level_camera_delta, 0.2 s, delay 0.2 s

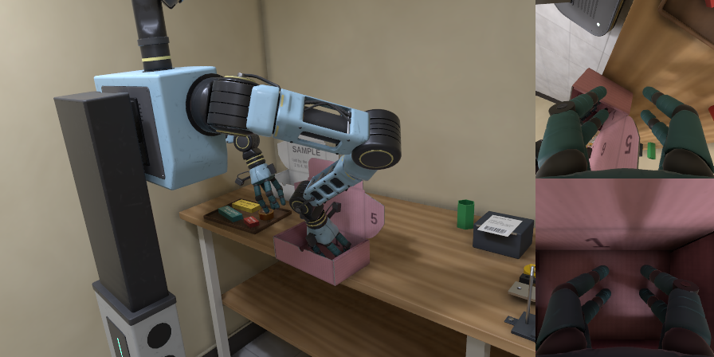R 127 585 1065, 32 91 28, 67 0 -75, 40, tips 19 -28 131, 19 28 131, -19 29 131, -19 -28 131. L -27 491 1241, 31 90 -30, 31 20 93, 46, tips 19 31 132, 19 -31 132, -19 -31 131, -19 31 131. Base. Camera 1410, -3 31 95, 100 10 0

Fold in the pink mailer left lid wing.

R501511499500500500501t500500500i500500500m500500502r500497502 L540503547496529473499t500500500i500500500m500500500r500500500 B500500500
